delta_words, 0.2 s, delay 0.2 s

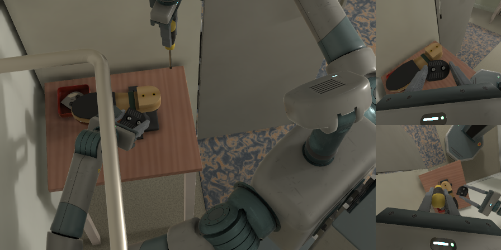R -41 1168 894, 0 100 1, -34 1 -94, 31. L -150 1376 748, 32 68 66, 90 0 -43, 70. Base. Camera 1586, 1 88 47, 100 -1 0

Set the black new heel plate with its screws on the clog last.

R right 0 close 31 L right 27 up 28 away 61 ccw 20 close 10 B500500500
